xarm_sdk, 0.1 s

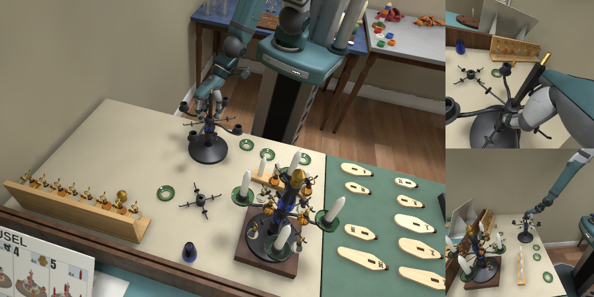R 544 -11 158, 14 27 -95, 89 -45 1, 24, tips 21 19 124, 17 72 126, 6 45 65. Base. Camera 1111 433 785, -57 -37 -73, -62 78 8
arm.set_servo_cartesian([543.8, -11.2, 158.3, 179.7, -17.7, 63.5])
arm.set_gripper_position(215)
arm.move_thumb(20.7, 19.0, 124.3)
arm.move_index(17.0, 72.0, 125.5)
arm.move_middle(6.2, 44.6, 64.5)
base.move(0.0, 0.0, 0.0)

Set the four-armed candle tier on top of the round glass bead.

arm.set_servo_cartesian([543.5, -11.2, 158.0, 179.7, -17.6, 63.5])
arm.set_gripper_position(237)
arm.move_thumb(16.1, 17.7, 124.4)
arm.move_index(15.4, 75.4, 125.8)
arm.move_middle(6.2, 43.1, 71.6)
